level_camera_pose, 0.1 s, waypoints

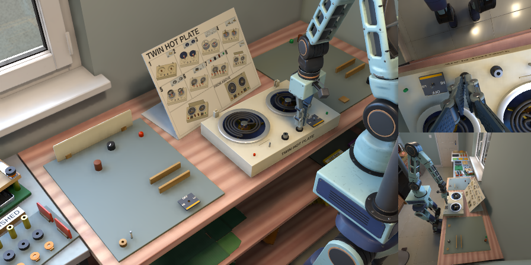R 315 987 1156, 1 100 1, -77 1 -63, 4. Base. Camera 1085, -1 67 75, 100 1 0
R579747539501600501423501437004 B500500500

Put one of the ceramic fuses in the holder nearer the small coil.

R579747539500600500422500437044 B500501500
